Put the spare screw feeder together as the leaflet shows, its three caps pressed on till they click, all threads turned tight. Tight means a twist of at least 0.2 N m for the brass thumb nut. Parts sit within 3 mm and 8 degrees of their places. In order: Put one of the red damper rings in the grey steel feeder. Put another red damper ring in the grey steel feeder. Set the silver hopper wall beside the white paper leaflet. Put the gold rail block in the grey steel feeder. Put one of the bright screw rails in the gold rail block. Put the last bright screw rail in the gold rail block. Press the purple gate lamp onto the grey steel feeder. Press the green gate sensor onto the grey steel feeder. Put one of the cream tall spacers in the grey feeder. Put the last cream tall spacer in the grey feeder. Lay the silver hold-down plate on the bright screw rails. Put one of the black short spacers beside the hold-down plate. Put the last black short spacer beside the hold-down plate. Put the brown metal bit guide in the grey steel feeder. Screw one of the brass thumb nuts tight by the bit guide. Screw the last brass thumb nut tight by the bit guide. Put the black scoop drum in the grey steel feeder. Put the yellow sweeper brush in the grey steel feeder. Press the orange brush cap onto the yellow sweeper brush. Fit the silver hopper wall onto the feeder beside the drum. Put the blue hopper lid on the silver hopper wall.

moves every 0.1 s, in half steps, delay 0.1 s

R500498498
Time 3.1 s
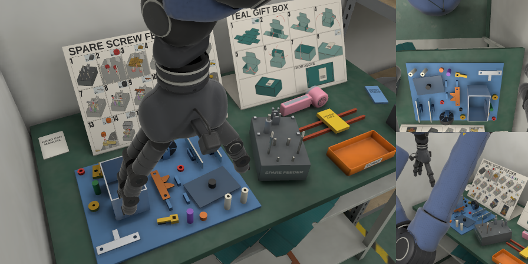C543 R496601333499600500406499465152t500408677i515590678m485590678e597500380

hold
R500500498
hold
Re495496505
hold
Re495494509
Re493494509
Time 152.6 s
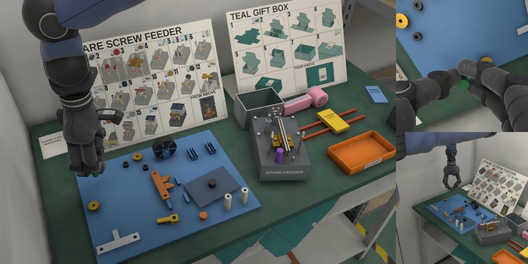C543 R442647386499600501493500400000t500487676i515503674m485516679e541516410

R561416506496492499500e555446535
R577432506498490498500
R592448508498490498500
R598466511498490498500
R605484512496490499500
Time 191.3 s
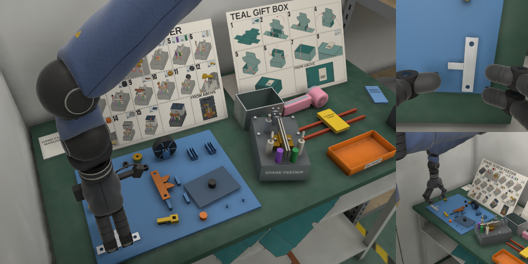C543 R454669353501600500540500408050t500464660i515535661m485536661e528521401

R500512498
R502502498
hold
hold
R500508498
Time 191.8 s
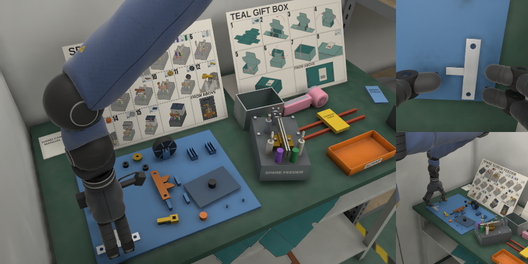C543 R454672353500600500540500408050t500464660i515535661m485536661e529523401

R502518498
R502524498
R500524498
R500520498
R500512498
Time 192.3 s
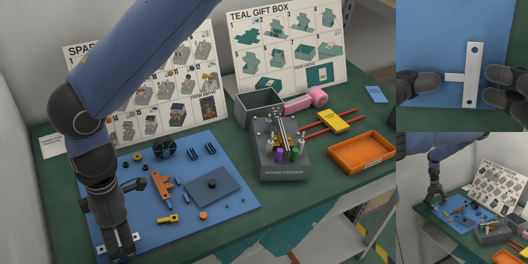C543 R455678354500600500540500408050t500464660i515535661m485536661e528528400

hold
hold
Rt500499500
hold
Rt500505499i500495499m500495499
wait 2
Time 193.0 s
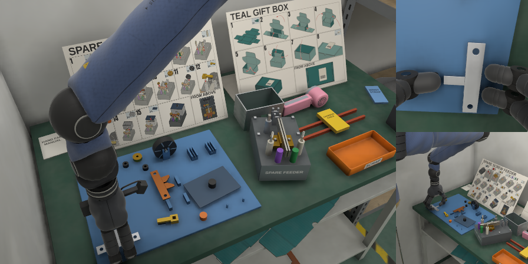C543 R455679354500600500540500408045t500466659i515533661m485533661e528528400

Rt500505500i500494500m500495500
Rt500506500m500495500
Rt500500499i500499500m500499500
Rt500502498i500499499m500499499
Rt500503497i500498498m500498498
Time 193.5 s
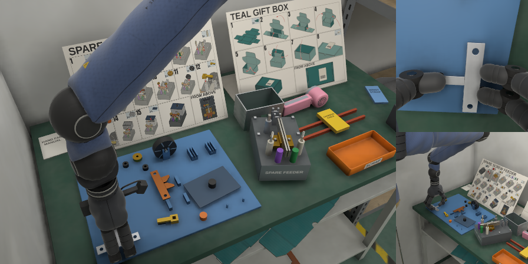C543 R455679354500600500540500408038t500469659i515529661m485529660e528528400

Rm500498499
hold
Rt500504498i500497499
Rt500504499
hold
R499496496
R499490496
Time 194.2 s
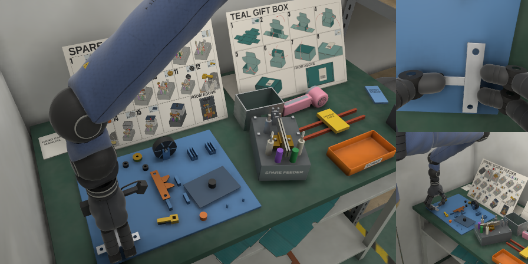C543 R455679354500600500540500408038t500469659i515530660m485530660e528528400

R500486498
R502484498
R502482498
R500480498e500486502
R499472496e496478501
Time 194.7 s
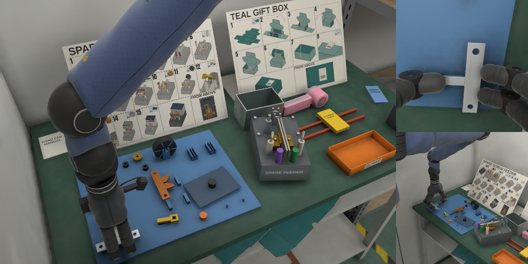C543 R455675354500600500540500408038t500469659i515530660m485530660e529525401

R499460496
R502444498500502500500
R504430501
R511420505500504498500
R517408508500508498500
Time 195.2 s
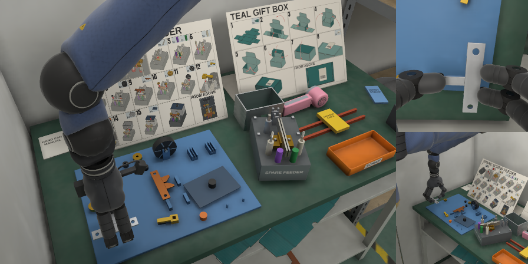C543 R456659354499600500538500407038t500469659i515530660m485530660e532514404

R530404514500508498500e538438527
R543408522500510498500
R556420529500510498500
R572438537500510498500e578456540
R581454544498510498500e584462539
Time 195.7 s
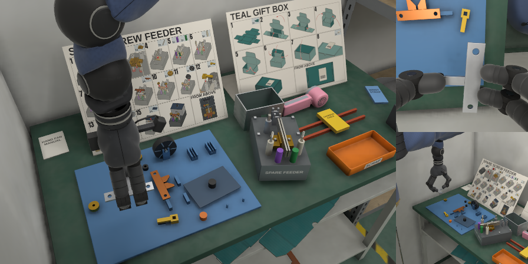C543 R469636362499600500529500404038t500469659i515530660m485530660e549498414

R587472547498510498500
R589484549500510498500
R593498546500510498500
R591496546500510498500e601496531
R591498546500510498500e602494527
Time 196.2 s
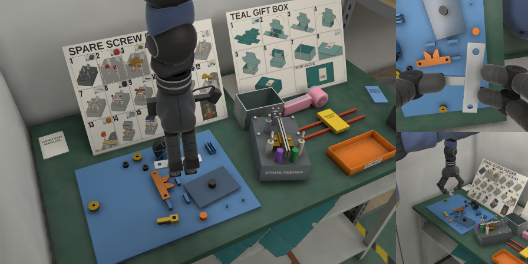C543 R494633376499600499520499402038t500469659i515530660m485530660e576494424

R591498548500510498500e604498522
R591496548500510498500e610500520
R591496548500510498500e609502514
R591498548500510498500e610500509
R591498546500508498500e607504504
